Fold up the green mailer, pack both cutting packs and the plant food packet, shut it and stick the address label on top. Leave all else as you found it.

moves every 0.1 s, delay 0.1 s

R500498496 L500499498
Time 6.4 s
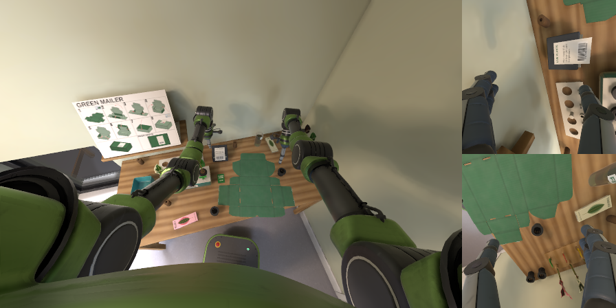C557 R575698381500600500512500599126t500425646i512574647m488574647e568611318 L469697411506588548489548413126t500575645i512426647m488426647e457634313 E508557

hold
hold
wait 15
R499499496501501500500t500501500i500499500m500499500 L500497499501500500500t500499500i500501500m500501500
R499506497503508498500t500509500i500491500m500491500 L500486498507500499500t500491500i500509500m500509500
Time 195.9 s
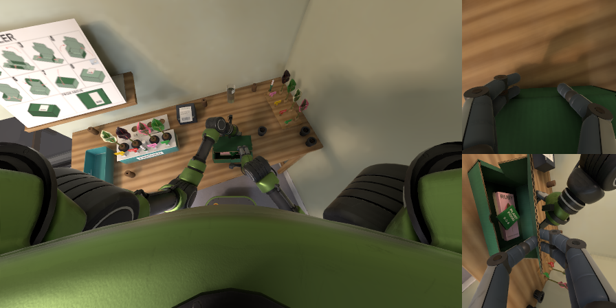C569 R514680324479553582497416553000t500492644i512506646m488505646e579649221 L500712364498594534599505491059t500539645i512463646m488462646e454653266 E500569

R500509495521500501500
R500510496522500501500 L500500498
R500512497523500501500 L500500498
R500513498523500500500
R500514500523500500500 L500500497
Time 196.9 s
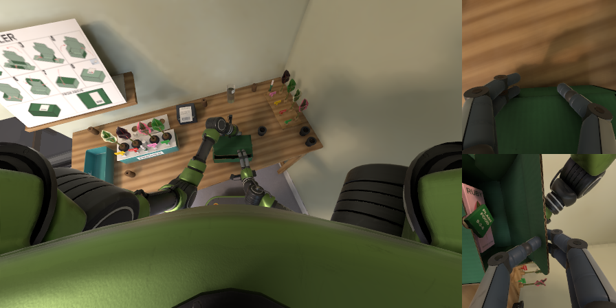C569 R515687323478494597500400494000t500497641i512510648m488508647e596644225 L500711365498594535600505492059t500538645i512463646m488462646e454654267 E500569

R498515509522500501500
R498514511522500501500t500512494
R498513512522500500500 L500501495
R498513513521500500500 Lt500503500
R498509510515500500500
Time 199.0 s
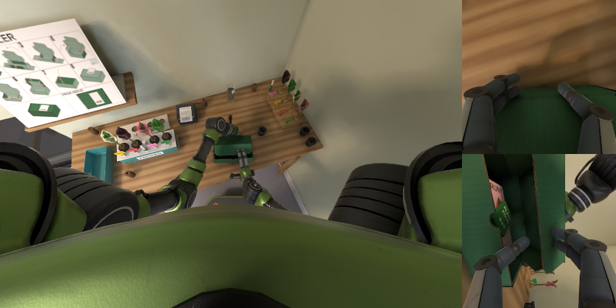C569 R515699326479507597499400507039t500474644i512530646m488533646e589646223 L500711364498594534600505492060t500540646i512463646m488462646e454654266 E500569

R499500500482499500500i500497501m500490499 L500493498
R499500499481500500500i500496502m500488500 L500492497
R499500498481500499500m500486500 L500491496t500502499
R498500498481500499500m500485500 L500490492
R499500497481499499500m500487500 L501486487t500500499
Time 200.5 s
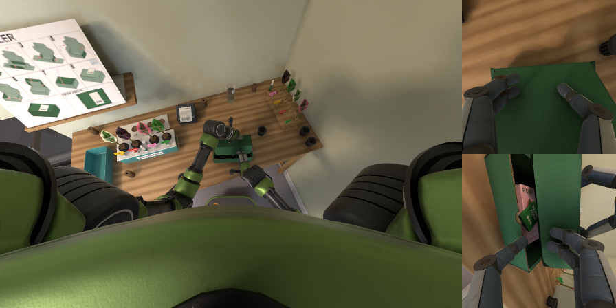C569 R514702323479552583497415553031t500473645i512526646m488519646e581648221 L501698351498594535599505491060t500539645i512463646m488462646e450655255 E500569

R499500501m500511502
R499503500499500500500m500511502 L500501494
R499507500498500500500m500511502 L500502488
R499511498497500500500m500511502 L500503484
R499512497496500500500 L500504482
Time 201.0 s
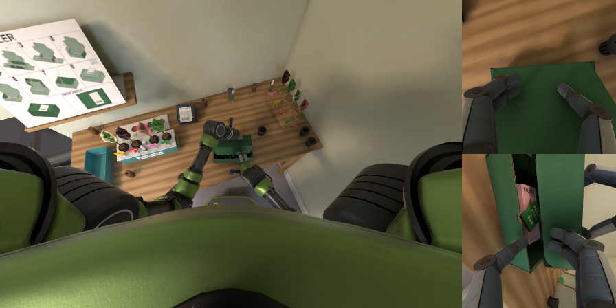C569 R514703323479553582498416554034t500473645i512526646m488523646e581648221 L501698350498594535599505491059t500539645i512463646m488462646e450655254 E500569

R499509497 L500504486
Rm500509501
R499501500499499500500m500508501
Rm500507501 Lt500503500
R499499502
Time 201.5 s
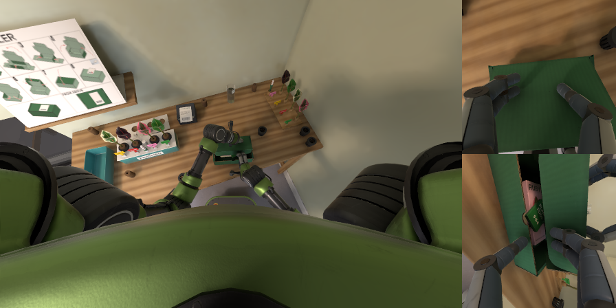C569 R515707321479556580497418557035t500473645i512526646m488527647e580649221 L501698346499594535600505491058t500538645i512463646m488462646e448656251 E500569

Rm500506501 Lt500503501
R499499502500500500500m500505501 Lt500504501
hold
R499500500m500504501 L499503496
R499503498498500500500 L500504493
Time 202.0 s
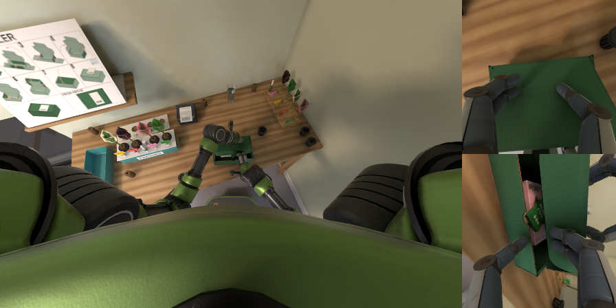C569 R515707322479556580497418557035t500473645i512526646m488527646e580649221 L501698346499594535600505491059t500538646i512463646m488462646e448656251 E500569

R499507495496500500500 L500505490t500504500
R499509492493500500500m500504502 L500507489t500504500
R499509491493500500500 L500508489
R499506490 L500509491
R500501490497500500500 L500510492
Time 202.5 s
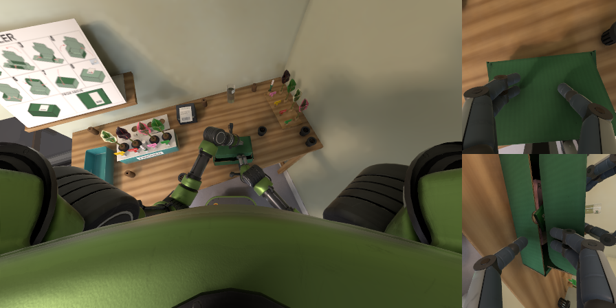C569 R515711319479562576497422563035t500473645i512526646m488525647e579649221 L501700343499594535599505491060t500540646i512463646m488462646e447656249 E500569

R502495486m500505501 L500513493
R506488481 L500515493
R512481473 L500516493
R519475468m500502500 L500515495
R525471466m500498499 L500513496
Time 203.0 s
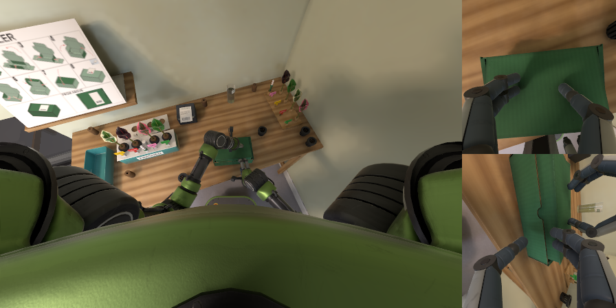C569 R517707311479563575497423564036t500473645i512526646m488529648e584647218 L501704341499594534599505491061t500541646i512463646m488462646e446656246 E500569

R526472470m500496499 L500512497t500501500
R519480480m500497499
L499505498
Lt500500501
hold
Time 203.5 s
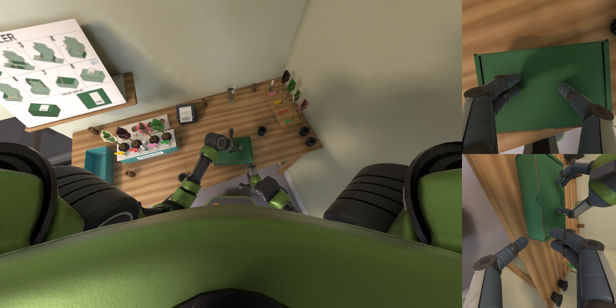C569 R525699302479563575497423564035t500473645i512526646m488526647e593639209 L501707341499594534599505491061t500541645i512463646m488462646e446656246 E500569

hold
Lt500499500
Rt500503500i500497500m500497500 Lt500496499i500504500m500504500
Rt500505499i500496499m500496499 L499499500t500488499i500512500m500512500
R499500501500501500500t500502500i500498500m500497500 L499493500m500512500
R498499507497507499500t500506499i500495499m500495499 L499484500t500488500i500511500m500512500
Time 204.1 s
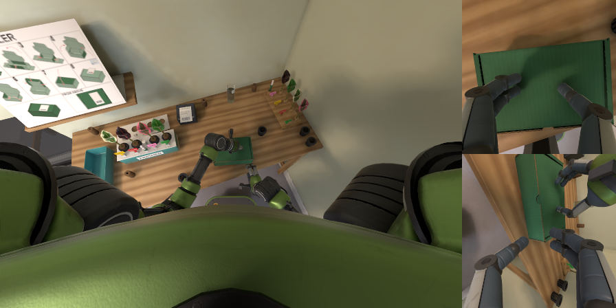C569 R525699302479563575497423564031t500475645i512524646m488524647e593639209 L501707340499594534599505490055t500537645i512466646m488464647e446656246 E500569

R497499516493515499500t500499501i500500501m500500501 L497476501500501501500t500495499i500504499m500504499
R496498526488526500500m500501500 L486480507500507507500t500485496i500511497m500511497
R495497534484533501500 L471490515500515515500t500499500i500501500m500501500
R494497539482537502500i500501500m500501500 L458499522501522522500t500491498i500507499m500508499
R494496541482539504500 L450502525503525526500t500504502i500497502m500498502
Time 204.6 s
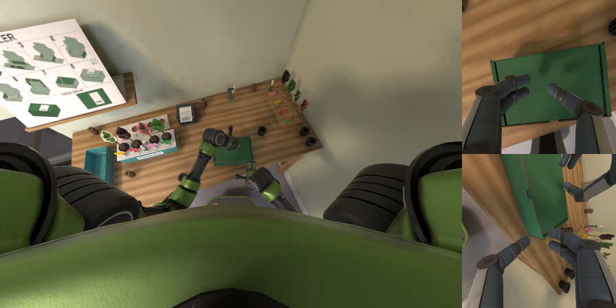C569 R525699309497571570514431571029t500476646i512523647m488523647e584646217 L497701342494594535598512484024t500521643i512480645m488479645e447656248 E500569

R494497541482539506500 L446502526506527527500t500495500i500503500m500503500
R495496541483539508500 L445502525508527528500t500504502i500497501m500497501
R496496540484539510500 L445503524511528527500
R497496540486539511500 L445503524513527526500
R497497540487539513500 L445504524516528524500
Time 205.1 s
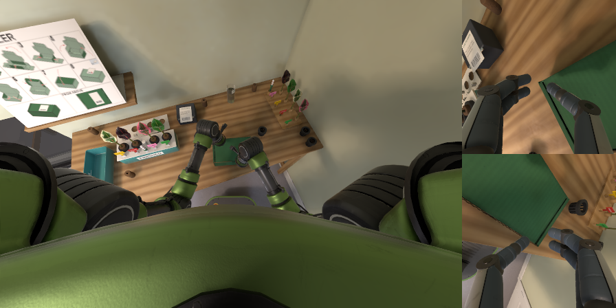C569 R523698326522588543559453566029t500476646i512523647m488523647e563655239 L475702353476584548574548453027t500522645i512479646m488478646e449655253 E500569

R498497541488539514500 L444503525519527523500
R498497540490539516500 L443504524521528521500
R498497540492539517500 L443504524523528519500
R499497539495539517500 L443504524525528516500
R499497538496538517500 L444504523526527513500
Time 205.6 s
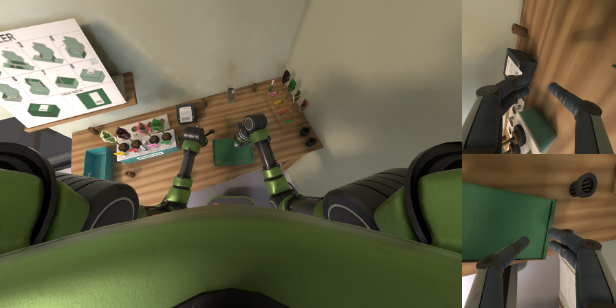C569 R522697342519597514594478527029t500476646i512523647m488523647e554655258 L452703364478560577533579448029t500524646i512477646m488477646e447656245 E500569

R500498532498533515500 L451503520523523510500
R500498525499526512500 L461502515519517507500
R500499515501516508500 L476500509512510505500
R500499507501507504500
hold
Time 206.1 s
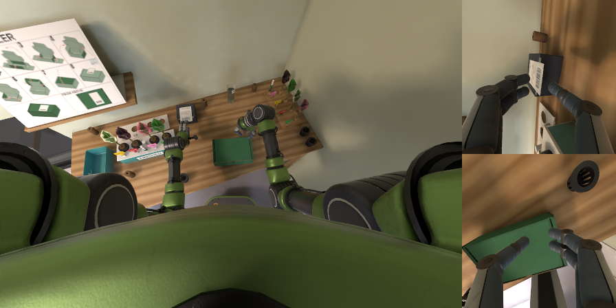C569 R521696355503600504599498484029t500476646i512523647m488523647e554654266 L433704373498532595507594468029t500524646i512477646m488477646e448655241 E500569

L500499499501500500500
L500499499
hold
hold
hold
hold
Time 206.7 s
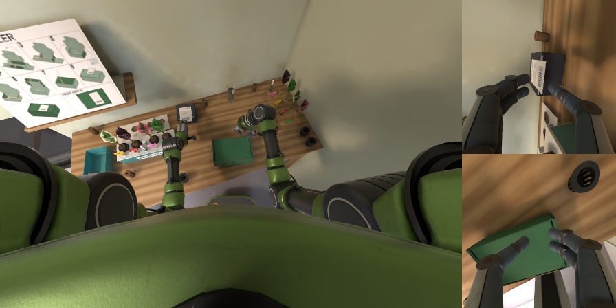C569 R521696355502600505598499482029t500476646i512523647m488523647e554654266 L432704373499531595506595470029t500524646i512477646m488477646e448655242 E500569

R500499498
hold
R500499498
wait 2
L500507508t500495500i500504500m500505500
L499515517
L498517524t500495500i500504500
L497514525t500495500i500504500m500505500
L497508522t500495500i500504500m500505500
